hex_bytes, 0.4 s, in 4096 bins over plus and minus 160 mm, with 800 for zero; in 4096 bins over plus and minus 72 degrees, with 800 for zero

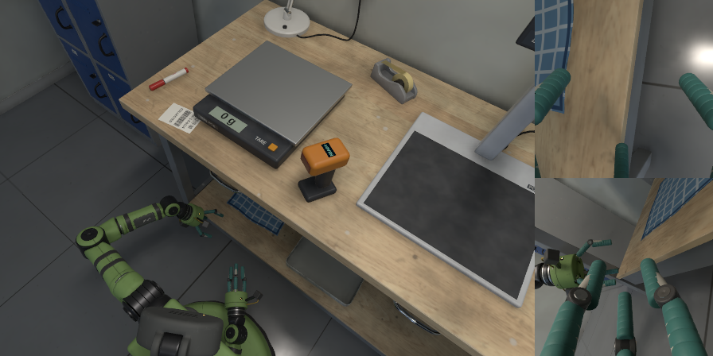R -75 1279 398, -4 -1 100, 89 46 4, 37. L -185 1311 602, 62 78 6, -10 15 -98, 99. Camera 1616, 3 84 54, 100 -3 0

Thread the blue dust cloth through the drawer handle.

7FF7FF7FF800800800A3792B6769287DE720826078
